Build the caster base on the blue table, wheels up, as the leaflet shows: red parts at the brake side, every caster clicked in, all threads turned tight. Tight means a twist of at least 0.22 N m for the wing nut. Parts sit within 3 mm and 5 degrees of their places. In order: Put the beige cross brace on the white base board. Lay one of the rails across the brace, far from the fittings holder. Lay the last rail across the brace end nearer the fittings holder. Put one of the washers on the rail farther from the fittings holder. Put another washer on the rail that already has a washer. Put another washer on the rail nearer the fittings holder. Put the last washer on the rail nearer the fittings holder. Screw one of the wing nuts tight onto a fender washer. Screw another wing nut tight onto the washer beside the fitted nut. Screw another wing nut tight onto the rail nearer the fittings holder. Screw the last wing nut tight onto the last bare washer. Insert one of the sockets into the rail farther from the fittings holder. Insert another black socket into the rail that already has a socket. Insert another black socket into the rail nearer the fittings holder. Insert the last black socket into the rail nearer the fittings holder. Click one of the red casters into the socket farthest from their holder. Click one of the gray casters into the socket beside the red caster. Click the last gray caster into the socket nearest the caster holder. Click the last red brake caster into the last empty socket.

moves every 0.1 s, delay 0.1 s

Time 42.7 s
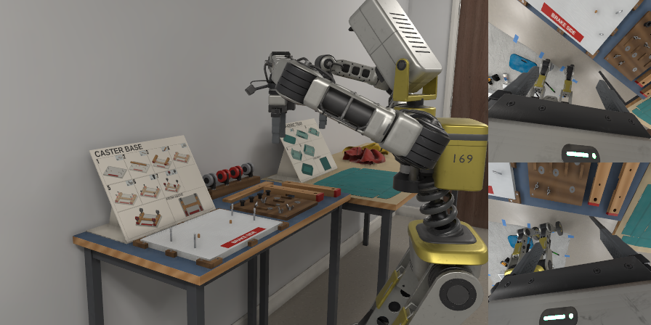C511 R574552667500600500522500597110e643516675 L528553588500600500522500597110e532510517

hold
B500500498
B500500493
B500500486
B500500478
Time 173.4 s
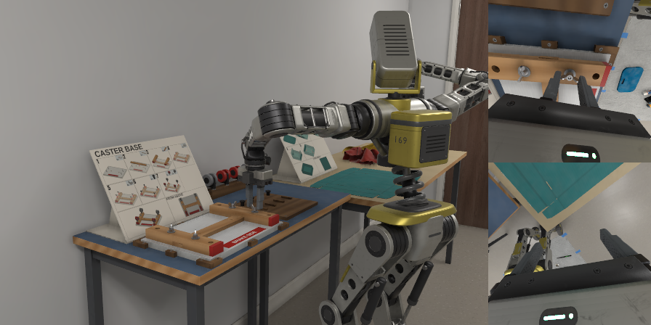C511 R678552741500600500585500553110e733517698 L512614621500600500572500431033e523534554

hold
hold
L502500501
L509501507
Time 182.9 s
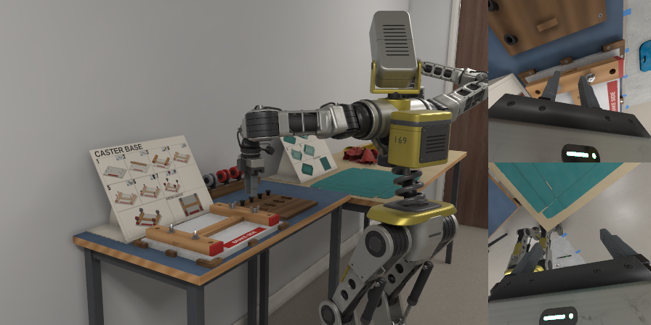C511 R678552741500600500585500553110e733517698 L509607637501600500547499412036e513540567

L490504543501459500500e482513540
L491506543500459500500e485512543
L491509541500461500500e489513540
L492514536500465500500
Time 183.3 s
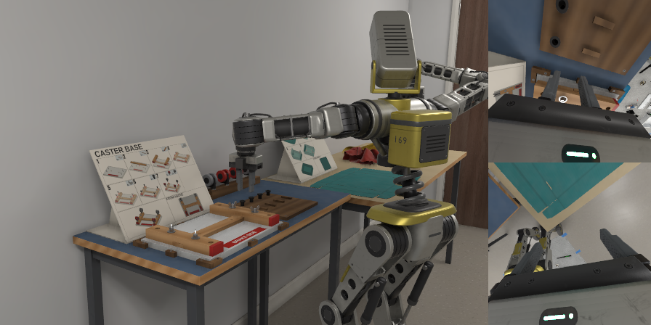C511 R678552741500600500585500553110e733517698 L505609656500600500589500454036e505547584

L494520527500473501500
L497527516500484501500
L499527507501493500500
L499519502
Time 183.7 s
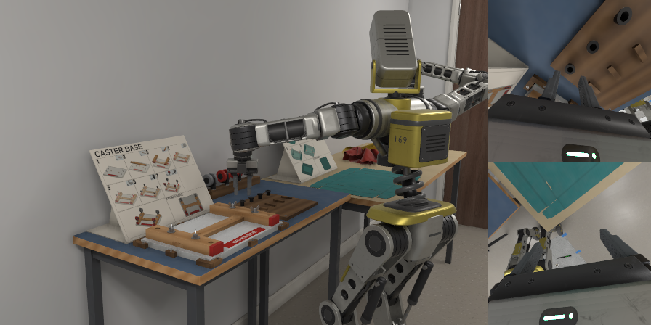C511 R678553741500600500585500553110e733517698 L502617668500600499600500493036e503553597

L499510500
L500504500
hold
L500500500500499500500
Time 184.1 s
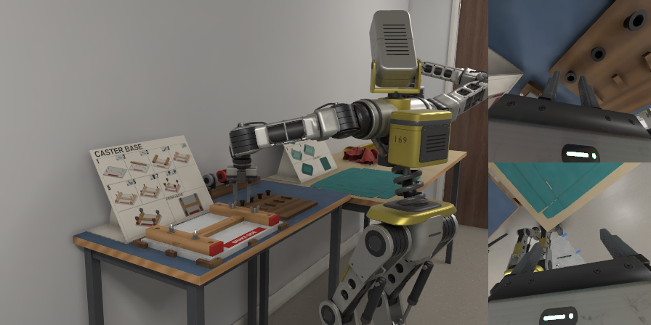C511 R678552741500600500585500553110e733517698 L502623669500600500600500495036e504555598

hold
L500500500500500500500
L500500499500501500464
hold
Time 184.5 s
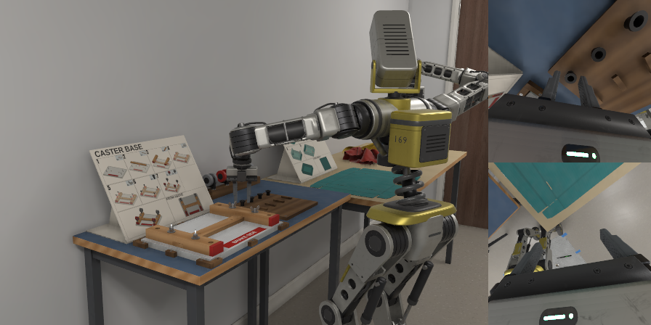C511 R678552741500600500585500553110e733517698 L502623669500600500600500495036e504555598

L500500500
hold
L500495500
L500487500
L498473497500499500500
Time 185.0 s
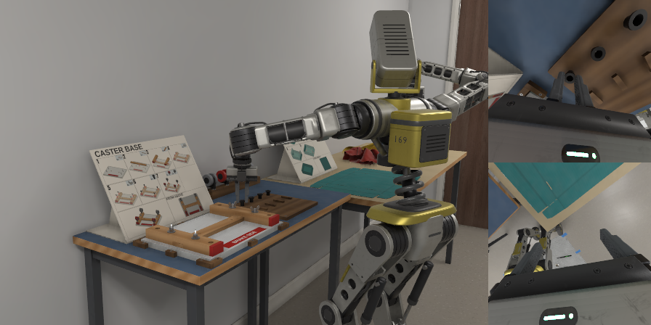C511 R678552741500600500585500553110e733517698 L502622669500600500600500495021e504554597

L495459493500497500500
L488458483500494500500
L478468470500490500500
L471481459500487500500
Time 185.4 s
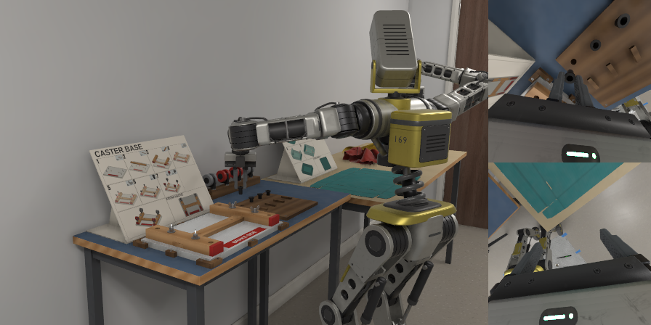C511 R678552741500600500585500553110e733517698 L500607665500600501600500499021e503550593

L467492453499485500500
L466499451499484500500
L466501452500484500500
L466500452500484500500
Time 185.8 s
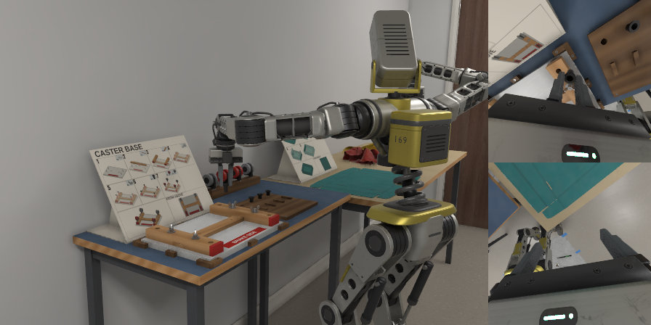C511 R678552741500600500585500553110e733517698 L488602649500600500598500518021e508544577

L465499451500484500500
L465500451499484500500
L466500452499484500500
L466500452500485500500
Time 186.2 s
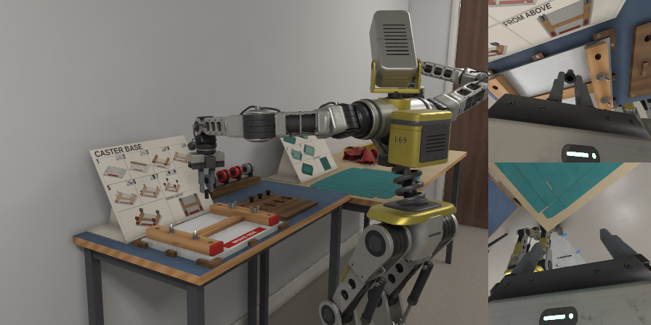C511 R678552741500600500585500553110e733517698 L471602625500600500590500544021e513540567

L466500451500485501500
L466500451499484501500
L466500452499484500500
L466501453500485500500
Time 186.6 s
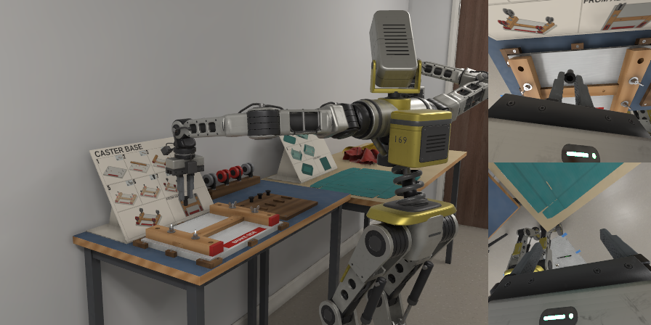C511 R678552741500600500585500553110e733517698 L456602604500600500577500564021e515538564

L467501455500485501500
L473500462499487501500
L481500473499491500500
L488500485499495500500
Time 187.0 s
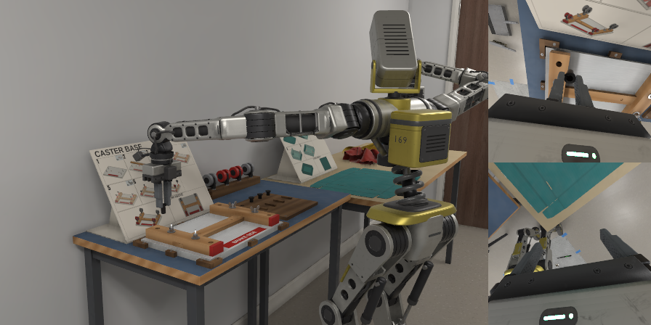C511 R678552741500600500585500553110e733517698 L443602587500600500563499578020e512541568

L495500494
hold
hold
hold
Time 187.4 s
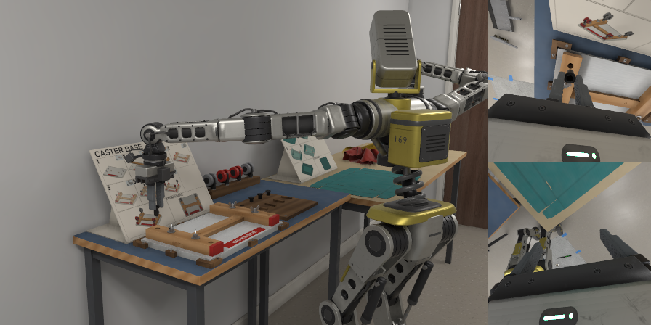C511 R678552741500600500585500553110e733517698 L439602581500600499558500581021e510542571

L501508500499500501500
L502515500498500501500
L502520500498500500500
L501521500498500500500
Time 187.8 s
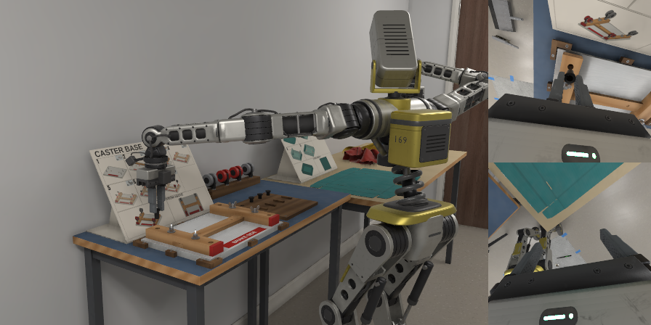C511 R678552741500600500585500553110e733517698 L439606581499600498558502581020e510542571

L500516500
L500510501
L500510500
L500513500
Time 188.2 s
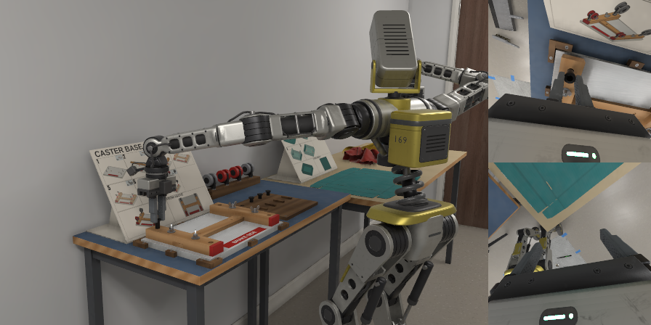C511 R678552741500600500585500553110e733517698 L440612581499600496558504581021e510544572

L500512500
L500509500
L500505500
hold
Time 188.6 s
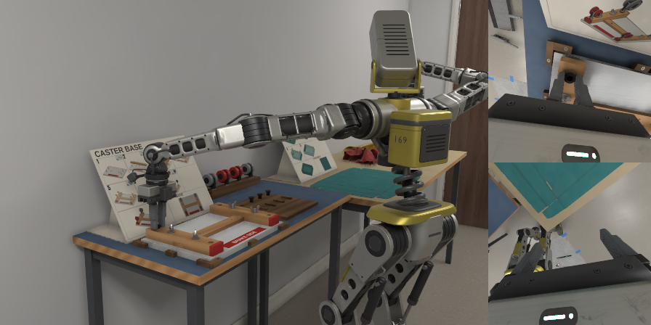C511 R678552741500600500585500553110e733517698 L440617581499600496558504581020e509545573

hold
L500501500500500500516
hold
hold
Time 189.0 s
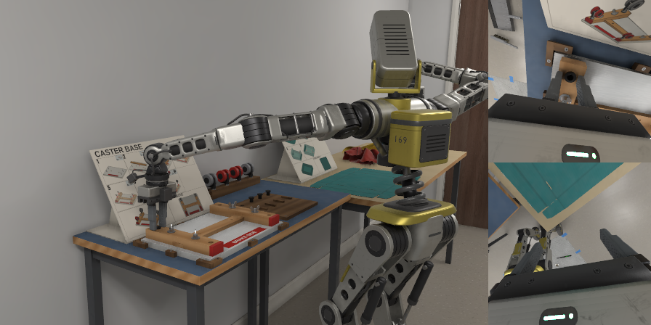C511 R678552741500600500585500553110e733517698 L440617581499600496558503582036e509545573

hold
L500500501
L500493501
L501484502501500500500
L505476508502500500500
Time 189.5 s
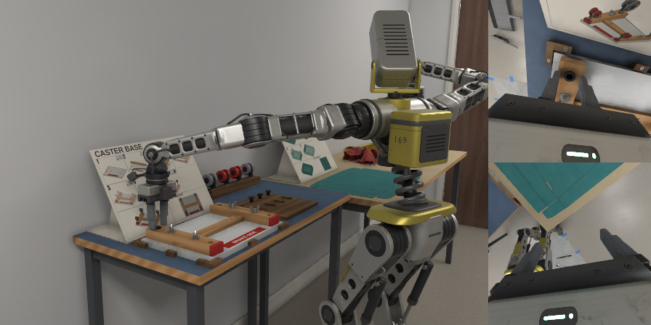C511 R678552741500600500585500553110e733517698 L440615581499600497558503582036e509545573

L511474516503500499500
L519483528503500499500
L526493537
L532499545
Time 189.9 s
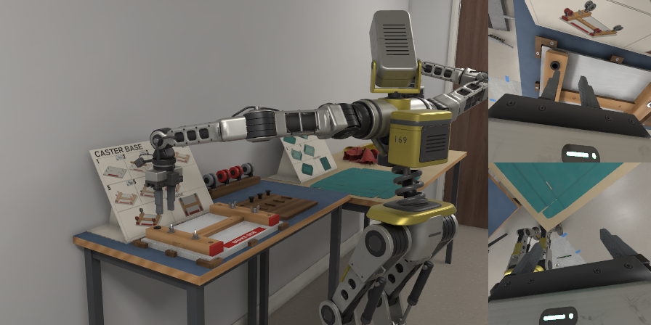C511 R678552741500600500585500553110e733517698 L446607590500600500558500582036e512540567

L535500550
L536501552
L536501552
L536500553
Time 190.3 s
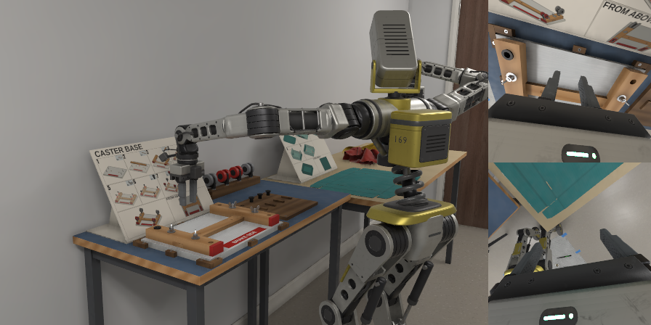C511 R678552741500600500585500553110e733516698 L461607611500600500558500582036e514537564

L537500553
L536500553
L536501552
L536501552
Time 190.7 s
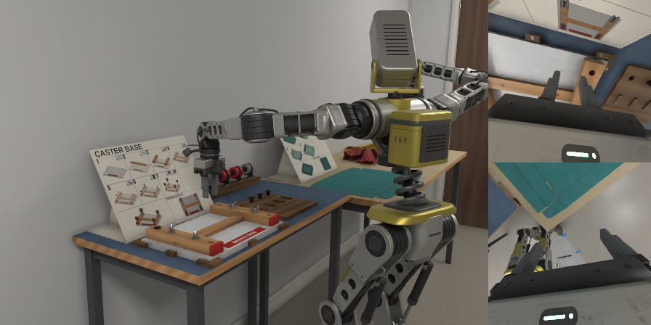C511 R678552741500600500585500553110e733516698 L477607634500600500558500582036e511541569

L536501552e487516530
L536502552e487514537
L536503552e489516539
L536506552
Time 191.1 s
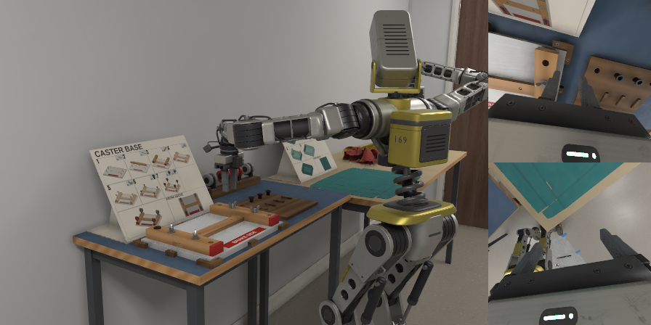C511 R678552741500600500585500553110e733516698 L493608656500600500558500582036e506548583

L536508550
L532512545
L526517538
L517524525
